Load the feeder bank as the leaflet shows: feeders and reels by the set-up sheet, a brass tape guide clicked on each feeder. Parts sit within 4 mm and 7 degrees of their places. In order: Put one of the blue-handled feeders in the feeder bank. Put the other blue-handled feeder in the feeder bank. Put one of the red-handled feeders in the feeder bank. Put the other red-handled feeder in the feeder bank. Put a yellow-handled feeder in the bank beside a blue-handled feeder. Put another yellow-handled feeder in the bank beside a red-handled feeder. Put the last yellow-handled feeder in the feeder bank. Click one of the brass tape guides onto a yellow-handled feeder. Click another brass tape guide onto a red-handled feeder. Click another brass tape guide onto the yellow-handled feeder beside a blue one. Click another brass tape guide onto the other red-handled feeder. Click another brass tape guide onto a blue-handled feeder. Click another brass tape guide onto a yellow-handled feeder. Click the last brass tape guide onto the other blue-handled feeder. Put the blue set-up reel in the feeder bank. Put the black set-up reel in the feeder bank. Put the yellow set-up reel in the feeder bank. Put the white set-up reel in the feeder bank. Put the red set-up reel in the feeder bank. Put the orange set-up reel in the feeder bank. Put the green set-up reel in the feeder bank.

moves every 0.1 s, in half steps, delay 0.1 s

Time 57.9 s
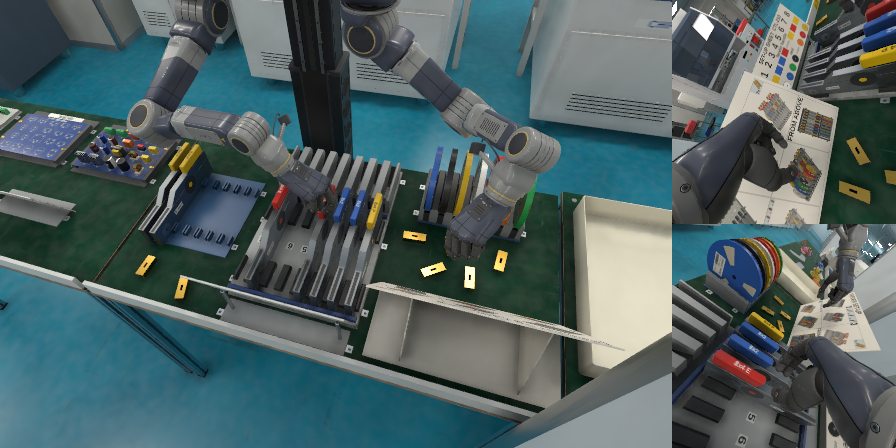C554 R474686400502600498595498468022t515528624i524565626m507565626r490540564l479539558e379652441 L554680359508599485589500546017t515476624i515431625m506457574r490460566l478461560e568661444

R400508550r500500502e431518574
R400506548e434512579
R399506546502500501500e440512585
R401506547e448510589
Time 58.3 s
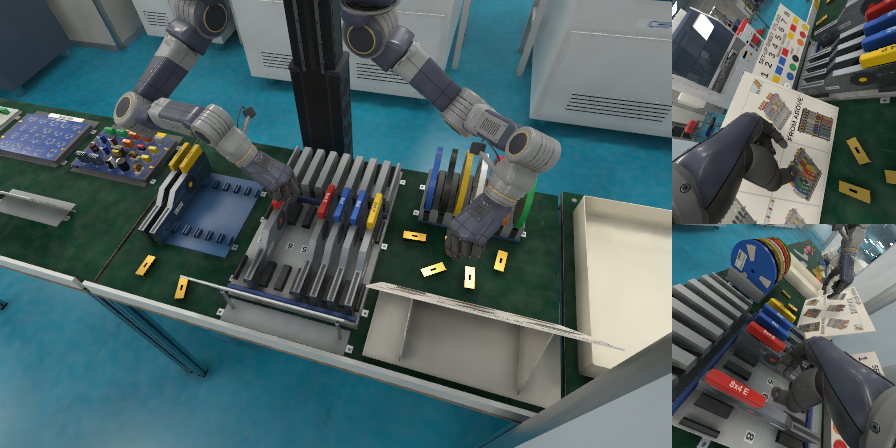C554 R452688410502600498595498468022t515528624i524565626m507565626r490540566l478539560e364657458 L555680359508599485589500546017t515476624i515431625m506457574r490460566l478461560e568661444

R401506547
R401506547
R401508547501498502500
R400508548e476494597
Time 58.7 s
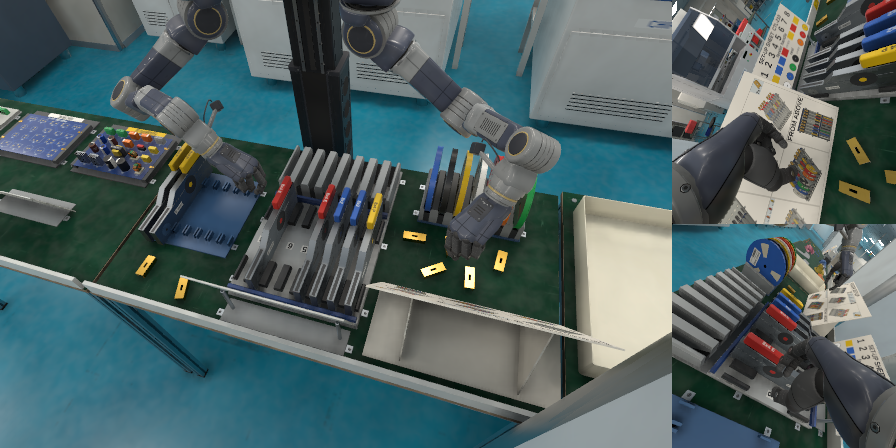C554 R431689420502600499595498468022t515528624i524565626m507565626r490540566l478539560e354660479 L554680359508599485589500546017t515476624i515431625m506457574r490460566l478461560e568661444

R399506546e482490598
R399506546e493490592
R401506545502500501500e497488587
R401506545e501486579
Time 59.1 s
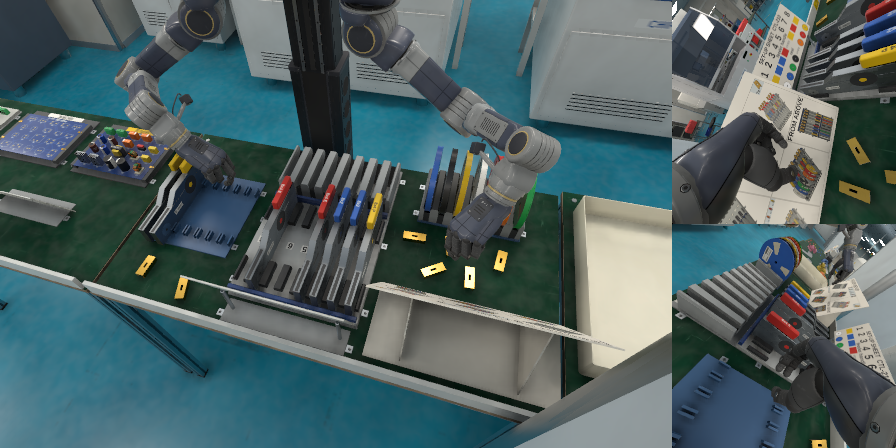C554 R410690429501600498595499468022t515528624i524565626m507565626r490540566l478539560e350659502 L554680359508599485589500546017t515476624i515431625m506457574r490460566l478461560e568661444

R399506546e505486572
R401506545e507486563
R407508543e508484552
R416514540502498501500
